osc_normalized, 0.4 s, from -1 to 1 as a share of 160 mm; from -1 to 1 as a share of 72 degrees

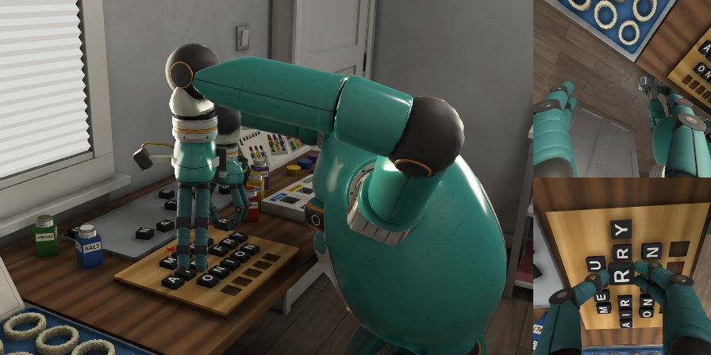R 357 -51 91, 0 0 -100, -87 50 0, 31, tips 0 -25 145, 12 23 146, -12 23 146. L 372 403 258, 0 0 -100, 0 -100 0, 126, tips 0 75 145, 12 -74 147, -12 -74 147. Base. Camera 293 1153 606, -2 -95 -32, -100 2 2

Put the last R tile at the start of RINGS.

[-0.115, 0.734, -0.067, 0.000, 0.004, -0.007, 0.74, 0.000, 0.000, 0.000, 0.000, 0.000, 0.000, 0.000, 0.000, 0.000, 0.000, 0.000, 0.000, 0.000, 0.000, 0.000, -1.00, 0.000, 0.000, 0.000, 0.000, 0.000, 0.000, 0.000, 0.000, 0.000, 0.000, 0.000, 0.000]
